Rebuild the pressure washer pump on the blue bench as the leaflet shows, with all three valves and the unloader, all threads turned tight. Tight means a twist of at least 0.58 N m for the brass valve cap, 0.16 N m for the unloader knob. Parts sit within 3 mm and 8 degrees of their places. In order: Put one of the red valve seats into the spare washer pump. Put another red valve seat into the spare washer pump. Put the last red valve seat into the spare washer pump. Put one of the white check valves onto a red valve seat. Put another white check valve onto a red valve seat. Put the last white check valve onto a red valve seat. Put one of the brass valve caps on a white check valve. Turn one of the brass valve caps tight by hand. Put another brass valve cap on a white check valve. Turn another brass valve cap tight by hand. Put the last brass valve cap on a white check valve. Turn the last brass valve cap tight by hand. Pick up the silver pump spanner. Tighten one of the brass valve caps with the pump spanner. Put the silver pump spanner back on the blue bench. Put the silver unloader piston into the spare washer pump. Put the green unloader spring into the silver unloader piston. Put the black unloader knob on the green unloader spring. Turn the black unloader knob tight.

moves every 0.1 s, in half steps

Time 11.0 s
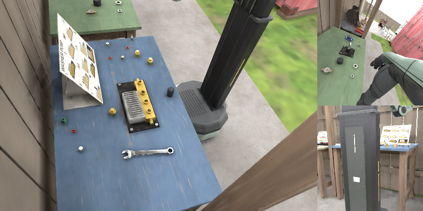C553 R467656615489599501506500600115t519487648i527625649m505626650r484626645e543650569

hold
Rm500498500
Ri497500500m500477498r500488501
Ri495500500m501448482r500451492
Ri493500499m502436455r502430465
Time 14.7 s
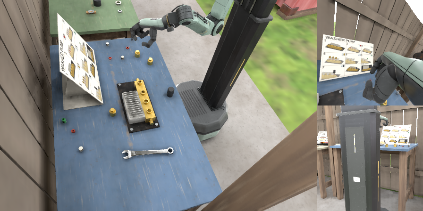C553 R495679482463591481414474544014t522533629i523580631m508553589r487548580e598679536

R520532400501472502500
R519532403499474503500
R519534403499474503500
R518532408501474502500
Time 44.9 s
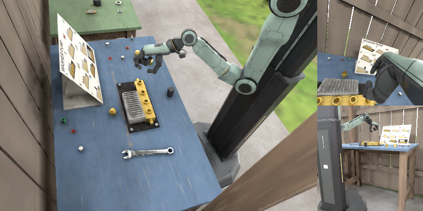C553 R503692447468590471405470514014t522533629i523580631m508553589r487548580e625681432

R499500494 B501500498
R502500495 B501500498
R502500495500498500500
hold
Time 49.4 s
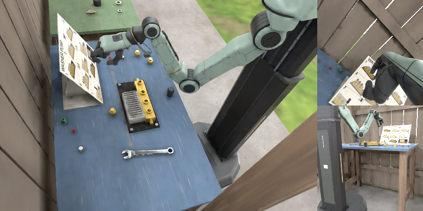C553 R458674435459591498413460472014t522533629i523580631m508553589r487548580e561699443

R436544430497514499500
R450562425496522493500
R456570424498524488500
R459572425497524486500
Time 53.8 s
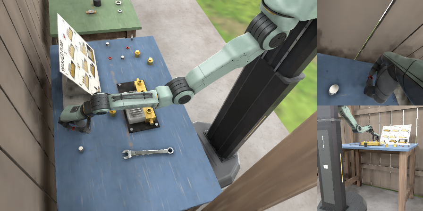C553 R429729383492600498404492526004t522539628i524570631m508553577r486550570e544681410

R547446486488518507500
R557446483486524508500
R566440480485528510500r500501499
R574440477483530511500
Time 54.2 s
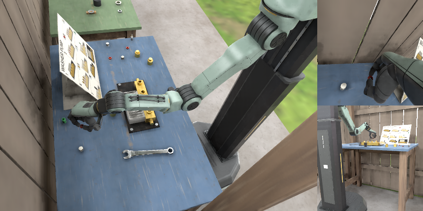C553 R440718380484598490410489541004t522539628i525570631m508554576r486551568e554690409

R577440474483530514500
R579444470484530513500
R585448467483530511500
R591454462485530510500
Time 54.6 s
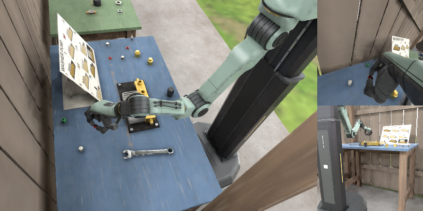C553 R459703372468593482425487565004t522539628i525570631m508554576r486551567e566697405

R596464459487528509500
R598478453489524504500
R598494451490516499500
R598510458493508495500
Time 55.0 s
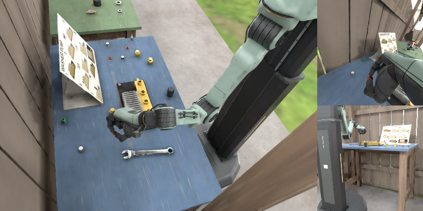C553 R481699362462590479436490576004t522539628i525570631m508554576r486551567e577701400

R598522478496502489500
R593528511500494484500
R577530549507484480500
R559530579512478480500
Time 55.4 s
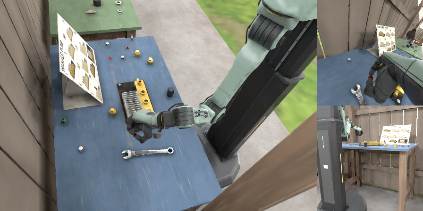C553 R500706367473594479430496571004t522539628i525570631m508554576r486551567e587707405

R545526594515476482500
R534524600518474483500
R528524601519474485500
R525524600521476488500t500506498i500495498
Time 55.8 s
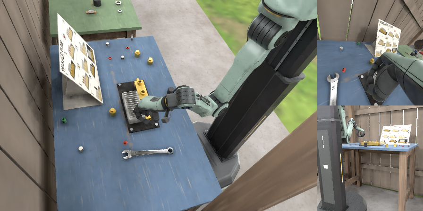C553 R508711389487598488417496555000t523546625i526562627m508554576r486551567e595712419

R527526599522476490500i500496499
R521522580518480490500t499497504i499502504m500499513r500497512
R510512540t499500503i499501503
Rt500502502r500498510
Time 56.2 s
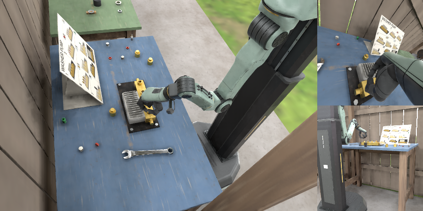C553 R511715403493600496411496545000t522545628i525563630m508552588r487548578e602715427

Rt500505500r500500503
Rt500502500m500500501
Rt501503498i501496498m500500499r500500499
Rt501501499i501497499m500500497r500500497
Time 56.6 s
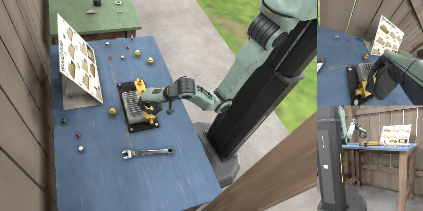C553 R511715403493600497411495545000t522548628i525563630m508552588r487548579e602715427

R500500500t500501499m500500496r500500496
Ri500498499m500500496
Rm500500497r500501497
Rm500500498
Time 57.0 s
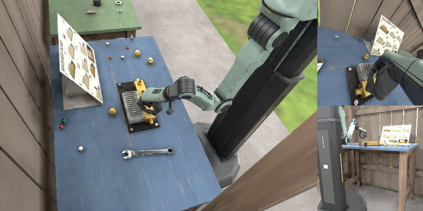C553 R511715403493600497411495546000t522547628i525562630m508553584r487549575e602715427

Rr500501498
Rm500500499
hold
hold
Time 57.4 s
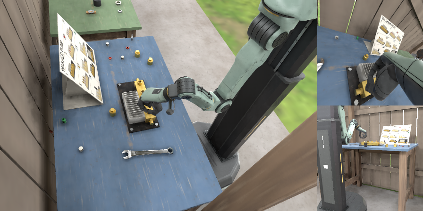C553 R511715403493600497411495546000t522547628i525562630m508553583r487550573e602715427

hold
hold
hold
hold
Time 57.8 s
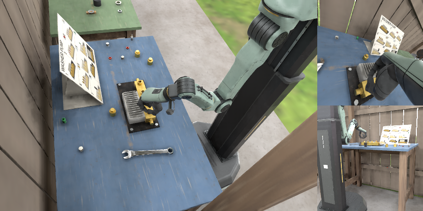C553 R511715403493600497411495546000t522547628i525562630m508553583r487550573e602715427

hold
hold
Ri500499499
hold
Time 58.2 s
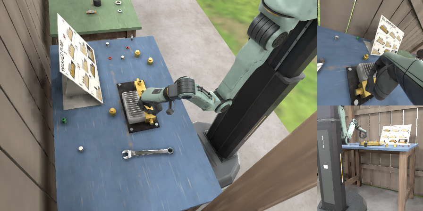C553 R511715403493600497411495546000t522547628i525563630m508553583r487550573e602715427

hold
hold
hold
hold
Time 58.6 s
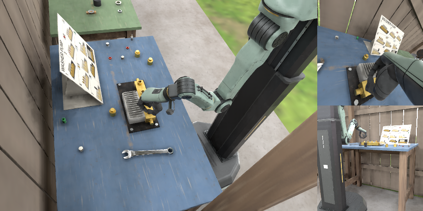C553 R511715403493600497411495546000t522547628i525563630m508553583r487550573e602715427

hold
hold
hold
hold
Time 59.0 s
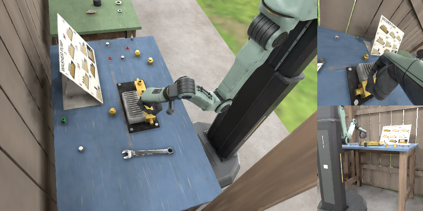C553 R511715403493600497411495546000t522547628i525563630m508553583r487550573e602715427

R501502513498498501500t500500499i500500499
R502506529497494504500t500495500i499506500m500500502r500499502
R503508546497492506500t500488501i498514501m500500503r500499505
R503510560498492508500t500486502i498515501r500499506
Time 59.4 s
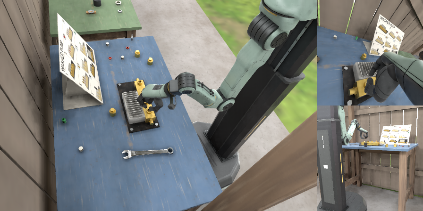C553 R511716409491599495410494542000t522542628i524569630m508553584r487549575e606716430

R506512570496490509500i498511500m500500503
R507514576494488510500t500496500i499504500m500500504
R510510577496488509500i500501500
R512504571496488509500
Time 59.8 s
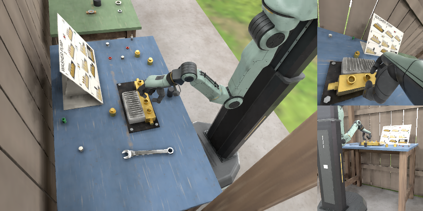C553 R513718427485598489406489533014t522533629i523580631m508553589r487548580e619716436

R513500566496490509500
R517500564497490506500
R519496563498490505500
R519492563498490505500
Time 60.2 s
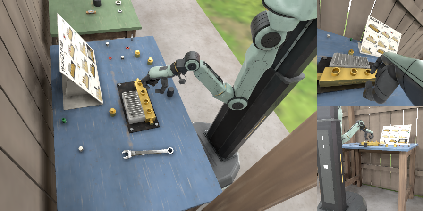C553 R516718441481597485404485525014t522533629i523580631m508553589r487548580e627716434

R520492562496490505500
R523494563496490505500
R523494563497492504500
R523494563497492504500
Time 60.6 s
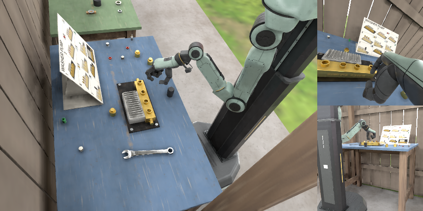C553 R521716452479596481403483520014t522533629i523580631m508553589r487548580e626716431

R525498566496492502500
R527502570496494502500
R528502571496494502500
R529506578496496502500
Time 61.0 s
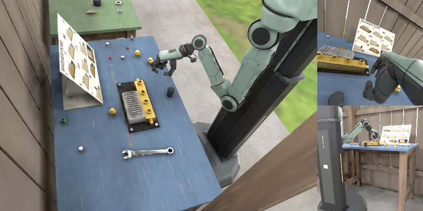C553 R527716470477594476403480514014t522533629i523580631m508553589r487548580e621716432

R532508583496496505500
R535512588496496505500
R539514595496496502500
R540516597496498502500
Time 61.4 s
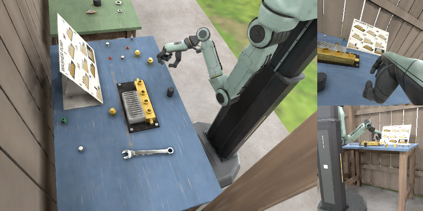C553 R535719490474592472404476512014t522533629i523580631m508553589r487548580e615716439

R538518598495498503500
R538520598495498503500
R540520597496500502500
R539520595496500502500
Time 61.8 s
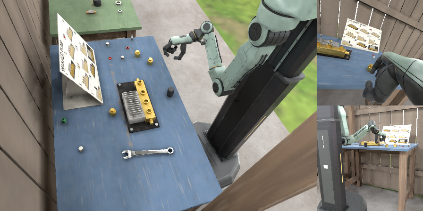C553 R544723511471590468404473512014t522533629i523580631m508553589r487548580e612715453

R538518593496500502500
R536516585496500502500
R529514573498500501500
R522512556500500500500
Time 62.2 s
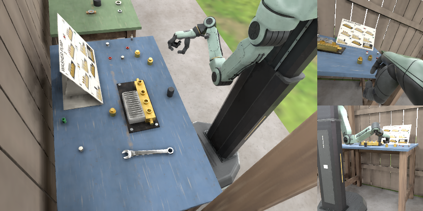C553 R550726527469588465405472513014t522533629i523580631m508553589r487548580e612711467

R518508540500500500500
R510504522500500500500
hold
R500500500
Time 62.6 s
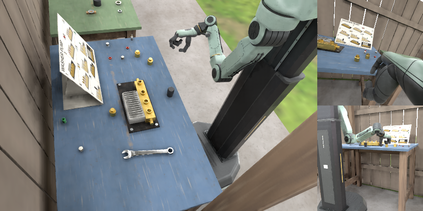C553 R553727533469588464405471513014t522533629i523580631m508553589r487548580e612709472

hold
hold
R496498500503502501500
R491498500507502501500
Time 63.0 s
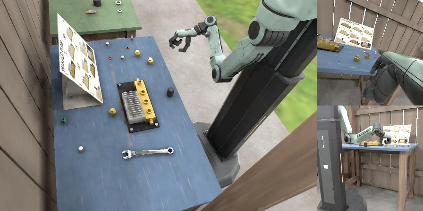C553 R552727533468589466405471513014t522533629i523580631m508553589r487548580e612710472

R485496497513504499500
R478494498518508499500
R471492498525510500500
R464492497531510499500
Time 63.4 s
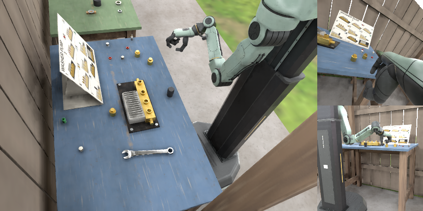C553 R547726533467593483406469514014t522533629i523580631m508553589r487548580e611711466

R460490497534512500500
R458488498534512500500
R452490496533514498500
R444492499533516498500
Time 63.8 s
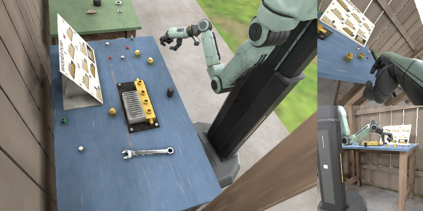C553 R537723534469595510407468515014t522533629i523580631m508553589r487548580e610714457

R428490501530520500500
R411488503524524503500
R401488507513528507500
R396490509501530511500
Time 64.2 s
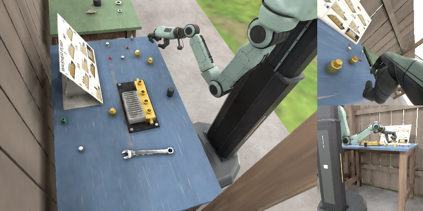C553 R520721536471592527410464525014t522533629i523580631m508553589r487548580e607715452

R395492512491530509500
R398494513486530503500
R404496512481530494500
R413498511479526486500
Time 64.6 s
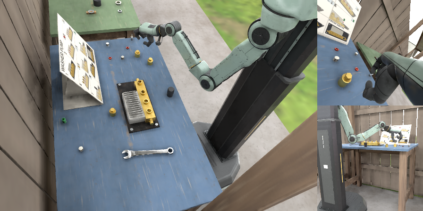C553 R496720539478595522419470551014t522533629i523580631m508553589r487548580e594711459

R423500510478522485500
R433502512477520483500
R444506510480518484500
R452508508481514486500
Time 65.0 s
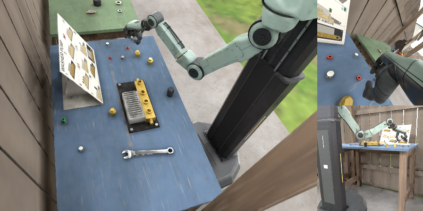C553 R484721540491599510425487564014t522533629i523580631m508553589r487548580e576701469

R468518504488508491500
R485526501495504496500
R496522502
hold
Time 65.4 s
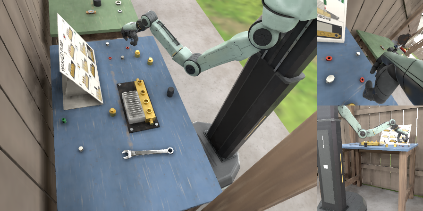C553 R479726541497600504427495568014t522533629i523580631m508553589r487548580e571698472

R500500500
hold
hold
R499504498
R496508497
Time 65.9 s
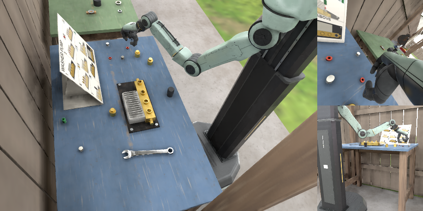C553 R479726541496600504427495568014t522533629i523580631m508553589r487548580e571698471

R493516495
R490522494499500503500
R491528496
R494534497
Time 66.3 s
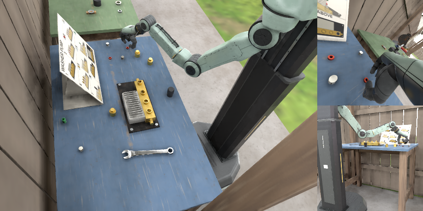C553 R477731540495600503427494568014t522533629i523580631m508553589r487548580e571698470

R496534500
R498530501
R500522500
R500516500t500501500i500499500
